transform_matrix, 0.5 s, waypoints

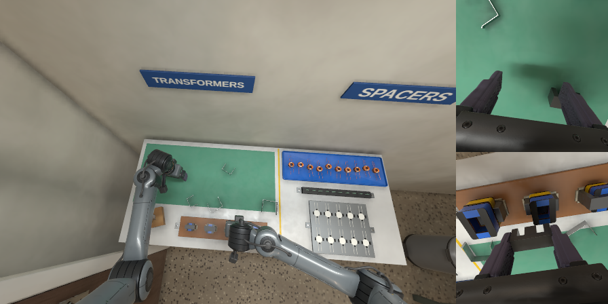R 225 -40 892, 17 -1 -98, 5 100 0, 56. L 435 241 870, 0 0 -100, 21 98 -1, 87. Base. Head 0 69. Camera 216 0 1733, 36 0 -93, 0 -100 0
right matrix: -0.983 0.049 0.174 0.225 0.048 0.999 -0.011 -0.040 -0.175 -0.002 -0.985 0.892; gripper: 0.056
left matrix: -0.978 0.207 -0.005 0.435 0.207 0.978 -0.004 0.241 0.003 -0.005 -1.000 0.870; gripper: 0.087
base: 0.000 0.000 0.000
head: 0.001 1.201

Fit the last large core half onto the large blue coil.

right matrix: -0.982 0.067 0.174 0.205 0.065 0.998 -0.014 -0.016 -0.175 -0.002 -0.985 0.893; gripper: 0.050
left matrix: -0.969 0.249 -0.001 0.496 0.249 0.969 0.002 0.309 0.001 0.002 -1.000 0.860
